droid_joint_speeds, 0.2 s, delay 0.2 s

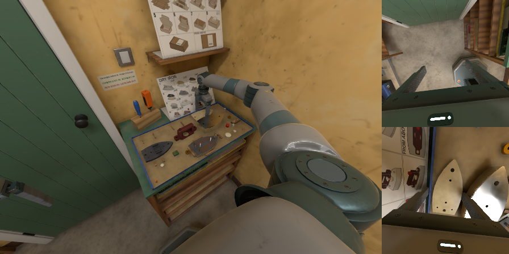R joints 75 51 -81 60 83 -83 -80, 696 -534 33, 0 0 -100, -100 1 0, 108. L joints 74 63 -71 122 87 -98 57, 496 344 142, 0 0 -100, 0 -100 0, 128. Torso joints 732. Base. Head -34 44. Camera 123 -46 621, 59 -40 -70, -56 -83 0

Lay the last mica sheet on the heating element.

[0.00, 0.00, 0.00, 0.00, 0.00, 0.00, 0.00, 0.16, 0.00, 0.00, 0.00, 0.00, 0.00, 0.00, 0.00, 0.00, 0.000, 0.000, 0.000, 0.00, 0.00, 0.00]
